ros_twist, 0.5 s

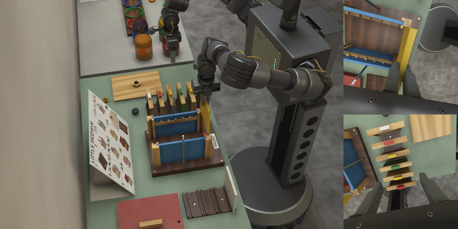R 449 -282 1089, 0 0 -100, -18 -98 0, 70. L 413 28 1059, 0 0 -100, -98 18 0, 9. Base. Camera 958 1213 2382, -21 -65 -73, -94 35 -3

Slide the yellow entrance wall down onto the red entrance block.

right_twist: {linear: {x: 0.000, y: 0.000, z: 0.000}, angular: {x: 0.00, y: 0.00, z: 0.00}}
right_gripper: {position: 0.070}
left_twist: {linear: {x: 0.005, y: 0.004, z: -0.037}, angular: {x: 0.00, y: 0.00, z: -0.02}}
left_gripper: {position: 0.000}
cmd_vel: {linear: {x: 0.000, y: 0.000}, angular: {z: 0.000}}
